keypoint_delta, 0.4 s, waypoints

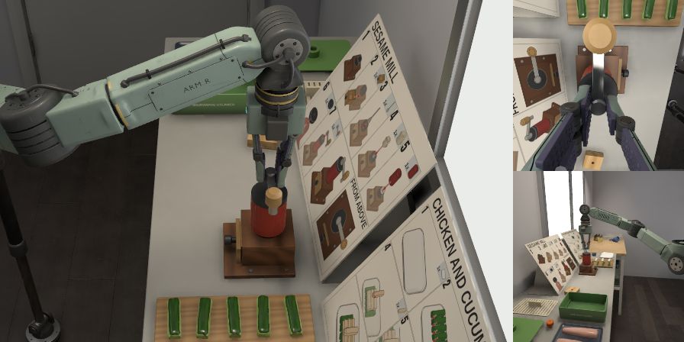R 40 816 900, -2 100 0, -100 -2 -5, 17. Base. Camera 1006, 2 67 74, 100 -2 0

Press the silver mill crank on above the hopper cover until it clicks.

R500517500483500499518501501 B500500500
